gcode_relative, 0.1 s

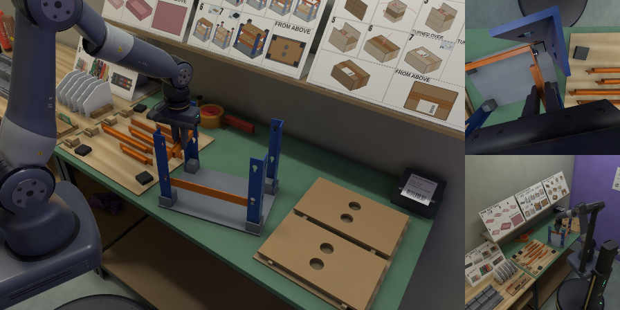R 461 78 185, -1 0 -100, -61 79 1, 12. Base. Camera 120 -721 817, 43 66 -62, 85 -53 2

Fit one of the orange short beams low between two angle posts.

G91 G1 X-0.6 Y1.5 Z-17.7 A0.0 B0.0 C0.0 S0.4
